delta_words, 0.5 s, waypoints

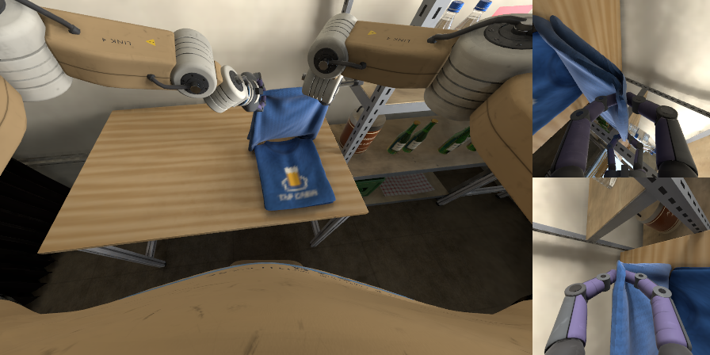R 202 331 549, 36 52 77, 7 81 -58, 2, tips 0 -11 144, 0 7 144. L -10 329 517, 31 53 79, -8 -81 58, 2, tips 0 11 144, 0 -8 143. Base. Head 0 57. Camera 645, 0 84 54, 100 0 0

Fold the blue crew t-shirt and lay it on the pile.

R right 9 down 10 near 21 tipnear 2 close 2t500520490i500473484 L right 9 down 10 near 21 tipnear 2 close 2t500479489i500528483
